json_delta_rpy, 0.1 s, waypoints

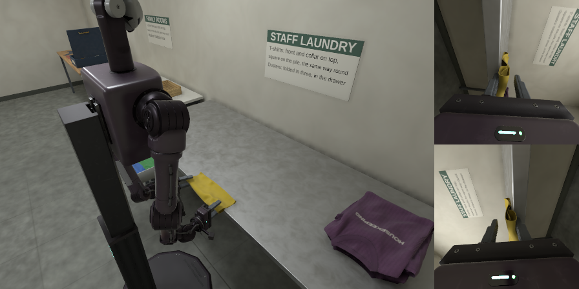R 308 -107 817, 98 20 -4, -4 0 -100, 38. L 306 136 818, 98 -21 -4, 4 0 100, 33. Base. Camera -171 -787 1693, 49 69 -54, 80 -60 -4

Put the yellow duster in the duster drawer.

{"right": {"position": {"x": 0.1, "y": 0.1, "z": 0.1}, "rotation": {"roll": 0.1, "pitch": 0.4, "yaw": 0.1}, "grip": 0.34}, "left": {"position": {"x": 0.4, "y": 0.4, "z": -2.7}, "rotation": {"roll": 0.0, "pitch": 0.5, "yaw": 0.0}, "grip": 0.29}, "base": {"forward": 0.0, "left": -0.5, "turn_left": 0.0}}
